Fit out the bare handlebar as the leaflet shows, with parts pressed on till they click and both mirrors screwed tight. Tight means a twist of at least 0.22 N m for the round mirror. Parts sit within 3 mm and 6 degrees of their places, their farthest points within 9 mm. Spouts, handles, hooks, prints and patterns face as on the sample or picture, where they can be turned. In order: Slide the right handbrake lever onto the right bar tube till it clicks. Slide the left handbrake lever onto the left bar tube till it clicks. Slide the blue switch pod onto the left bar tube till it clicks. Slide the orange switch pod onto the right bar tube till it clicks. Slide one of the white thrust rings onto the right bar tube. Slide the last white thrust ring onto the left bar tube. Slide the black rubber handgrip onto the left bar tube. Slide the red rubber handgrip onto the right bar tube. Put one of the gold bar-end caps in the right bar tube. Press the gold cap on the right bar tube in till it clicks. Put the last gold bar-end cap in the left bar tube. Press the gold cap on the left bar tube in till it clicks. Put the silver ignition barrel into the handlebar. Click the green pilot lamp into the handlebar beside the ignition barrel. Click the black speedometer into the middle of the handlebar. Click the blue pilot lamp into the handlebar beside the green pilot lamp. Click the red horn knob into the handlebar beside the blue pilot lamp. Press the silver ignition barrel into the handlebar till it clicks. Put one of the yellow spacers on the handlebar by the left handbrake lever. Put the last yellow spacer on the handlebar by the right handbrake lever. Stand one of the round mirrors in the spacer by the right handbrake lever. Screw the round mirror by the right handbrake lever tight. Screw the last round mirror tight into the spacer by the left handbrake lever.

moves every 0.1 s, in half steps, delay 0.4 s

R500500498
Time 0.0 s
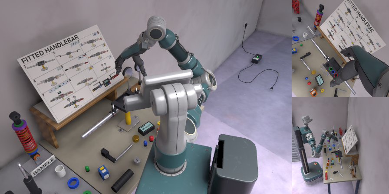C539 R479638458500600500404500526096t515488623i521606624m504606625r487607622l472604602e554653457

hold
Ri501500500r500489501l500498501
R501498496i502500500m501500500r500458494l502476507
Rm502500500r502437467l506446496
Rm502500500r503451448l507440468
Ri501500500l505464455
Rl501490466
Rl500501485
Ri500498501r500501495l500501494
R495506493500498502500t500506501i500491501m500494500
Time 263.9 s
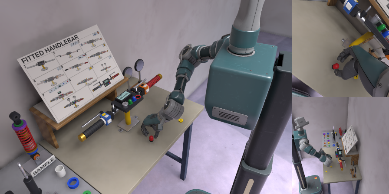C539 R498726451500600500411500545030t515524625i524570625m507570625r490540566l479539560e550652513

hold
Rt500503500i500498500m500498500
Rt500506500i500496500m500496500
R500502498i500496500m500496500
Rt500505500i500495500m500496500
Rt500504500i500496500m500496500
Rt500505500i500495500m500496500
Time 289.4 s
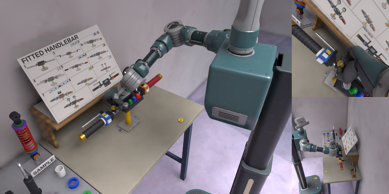C539 R454693465498600502411497546010t518529606i518564608m506545567r490541559l479540554e530621512

R501480496m500499505r500498503l500500503
R502464498m500500505r500498503l500500503
R502454498498498500500m500500504r500499503e503470507
R501458496l500500502
R501470496m500500502r500500502
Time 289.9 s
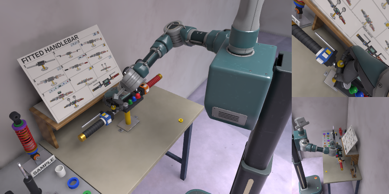C539 R454692465498600503411497546018t517524606i517570608m506544568r490541560l478540555e530620512

hold
Rr500501502
Rl501499501
hold
R502498498t500499500
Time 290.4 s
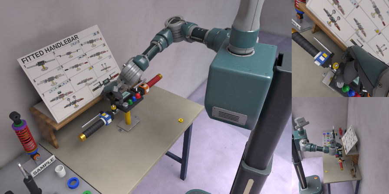C539 R454683465498600502411497545020t517523606i517572608m506544574r490539565l478540558e530615514

R513496504
R532494514500502500500
R562494530498504500500
R588490543496504497500
R608488554496504497500e599484559
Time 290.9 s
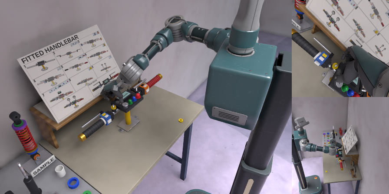C539 R455683465498600502411497545021t517522606i517572608m506544574r490540566l479539559e531615514

R617486558496504497500
R619490558494504497500
R618498554494506497500
R612516545496506497500
R604540531500506498500
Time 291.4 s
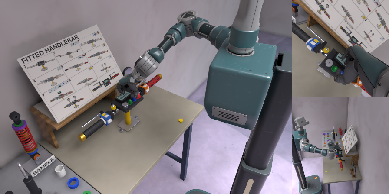C539 R478680476499600499413499549021t517522607i517572608m506544574r490540566l479539559e552613527

R595570515502506498500e580522505
R587592504502506498500
R582604497502506498500
R584606495502508500500
R586608495502508500500e532542490
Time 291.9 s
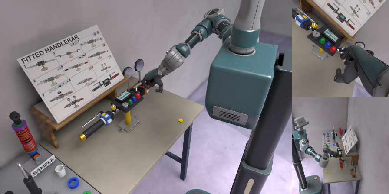C539 R506687487500600497415502553021t517522607i517572608m506544574r490540566l479539559e582615533

R584606495504506501500e524540490
R578600494504506501500e514540490
R570590495
R551566497502504498500
R531540498e518524491
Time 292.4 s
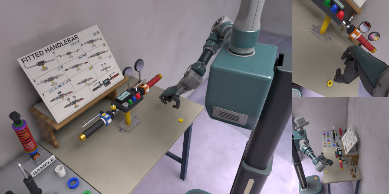C539 R527715486500600499419501558021t517522607i517572608m506544574r490540566l479539559e590626531

R515518497
hold
hold
hold
hold
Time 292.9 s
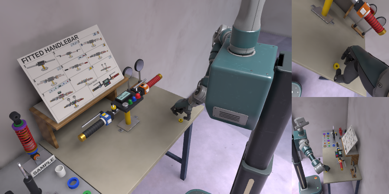C539 R539730486501600500420500560021t517522607i517572608m506544574r490540566l479539559e593634528

hold
R498498498
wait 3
R500506498
R500516498
R500526498
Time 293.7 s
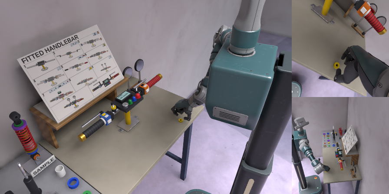C539 R539730486501600500420500560021t517522607i517572608m506544574r490540566l479539559e593634529

R500532500
R500526500
R500518498
hold
hold
hold
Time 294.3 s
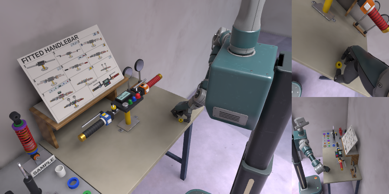C539 R539735486501600500420500560021t517522607i517572608m506544574r490540566l479539559e591638528

Rt501505500i501495500
hold
hold
Rt500502500i500496501
Rt500502500i500496501
Rt500502500i500495501
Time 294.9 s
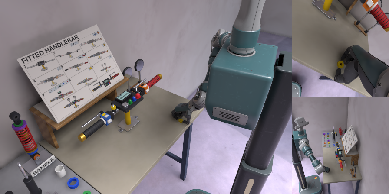C539 R539737486501600501420500560016t517525607i518568607m506544574r490540566l479539559e591638527

Rt500503500i500495500
Rt500500499i500499500
Rt500502499i500498499m500500499r500500499l500500499
Rm500500497r500500497l500500497
Rt500503499i500497499
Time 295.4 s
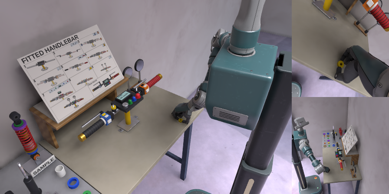C539 R539737486501600501420500560010t517528607i518563608m506544574r490540566l479539559e591638527

Rt500503499m500500497r500500497l501500498
Ri501496499m500500497r500500497l501501498
Rt500502499m500500497l500501498
Rm500500497r500501498
R500498498
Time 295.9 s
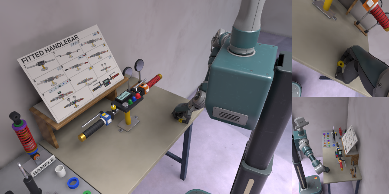C539 R539737486501600501420500560009t518529606i518563608m507544571r490540563l479539557e591638527

R500494498
R498484498m500500499r500501498l500500499
R496470499
R486452501
R471434505e508464510
